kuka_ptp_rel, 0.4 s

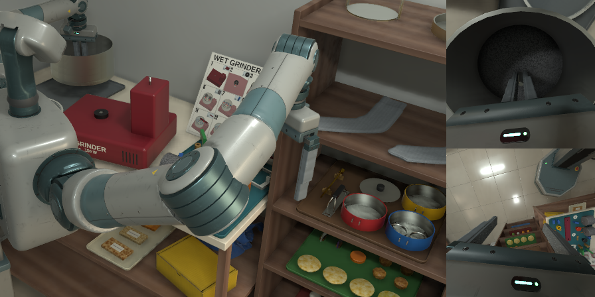R joints -1 121 29 108 -51 102 -149, 401 -448 387, 0 0 -100, 0 100 0, 128. L joints 108 78 -104 63 -93 88 -145, 533 802 113, 9 10 -99, -77 64 0, 14. Torso joints 624. Base. Camera -260 -1080 1012, 54 66 -53, 80 -60 7

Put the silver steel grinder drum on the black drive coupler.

R: PTP_REL {A1 -0.09, A2 0.09, A3 0.03, A4 -0.03, A5 0.03, A6 -0.05, A7 0.01}
L: PTP_REL {A1 4.16, A2 2.59, A3 2.92, A4 11.23, A5 -1.42, A6 7.00, A7 7.14}
L: GRIP(0.0)
